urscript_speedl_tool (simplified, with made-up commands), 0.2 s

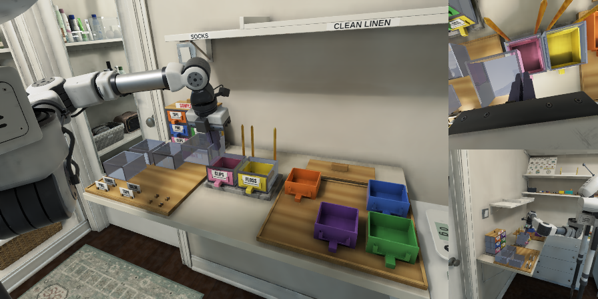R -50 311 711, 11 97 23, 89 0 -45, 3. Base. Camera 456, -3 42 91, 100 8 0

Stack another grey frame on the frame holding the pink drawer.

speedl(in_tool([0.072, 0.161, 0.029, 0.00, 0.00, 0.00]), a=5)
rq_move(255)
set_base([0.000, 0.000, 0.00])
